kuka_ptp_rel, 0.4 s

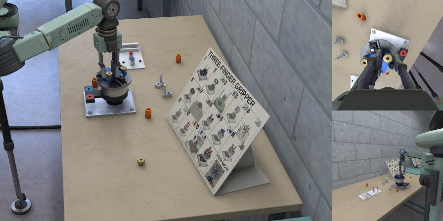R joints 74 106 -70 114 -68 101 -77, 626 -95 159, 0 0 -100, -85 -53 0, 28. Torso joints 619. Base. Camera 923 -1683 1139, -5 81 -58, 100 8 3

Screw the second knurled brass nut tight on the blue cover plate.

PTP_REL {A1 -0.03, A2 -0.38, A3 0.21, A4 0.03, A5 -0.15, A6 0.29, A7 -50.62}
